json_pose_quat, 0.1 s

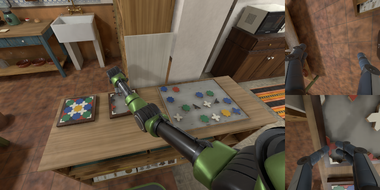R 771 29 840, -2 0 -100, -100 -3 2, 15, tips 0 -16 145, 12 15 147, -12 15 146. L 166 492 650, 13 42 -90, -27 -85 -44, 126, tips 0 75 145, 12 -74 147, -12 -74 146. Base. Head -12 47. Camera 111 -15 1499, 66 -14 -73, -21 -98 0
{"right": {"position": [0.771, 0.029, 0.840], "rotation": [0.008, 0.719, -0.695, -0.007], "gripper": 0.015, "thumb": [0.000, -0.016, 0.145], "index": [0.012, 0.015, 0.147], "middle": [-0.012, 0.015, 0.146]}, "left": {"position": [0.166, 0.492, 0.650], "rotation": [0.224, -0.962, 0.150, -0.035], "gripper": 0.126, "thumb": [0.000, 0.075, 0.145], "index": [0.012, -0.074, 0.147], "middle": [-0.012, -0.074, 0.146]}, "base": [0.000, 0.000, 0.000], "head": [-0.210, 0.822]}

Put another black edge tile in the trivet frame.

{"right": {"position": [0.771, 0.027, 0.848], "gripper": 0.018, "thumb": [0.000, -0.018, 0.145], "index": [0.012, 0.016, 0.147], "middle": [-0.012, 0.017, 0.146]}, "left": {"index": [0.012, -0.074, 0.146]}}
